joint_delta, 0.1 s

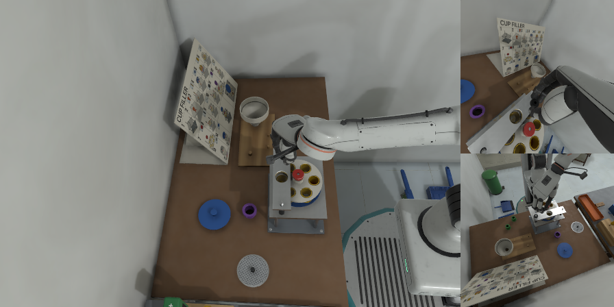R joints 3 -1 106 -59 74 60, 569 -140 250, 1 0 -100, 36 -93 1, 19, tips 22 47 176, 33 88 178, 9 87 177, -14 61 80, -31 59 72. Torso joints 376. Base. Camera 596 445 1173, 13 -53 -84, -99 -8 -10

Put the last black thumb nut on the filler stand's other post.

R435497505492531520485t502510497i499495498m500496499r500500500l501500501 B500500500
